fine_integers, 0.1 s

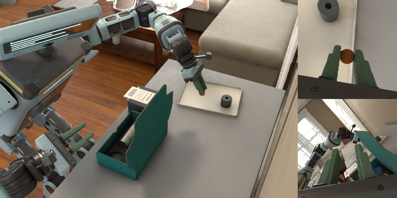R 504 -239 310, 29 95 9, 85 -22 -48, 26. L 649 332 100, 50 2 -87, 3 -100 -1, 23. Base. Camera 957 -694 949, -37 67 -65, 88 47 -2
50420,-23897,31002,-14667,-5915,-10891,2573,64895,33198,10038,-30221,-396,-8104,2293,0,0,0

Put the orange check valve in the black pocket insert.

50422,-23895,30953,-14673,-5914,-10892,2573,61363,29785,11770,-30247,-243,-8109,1807,-6,21,0
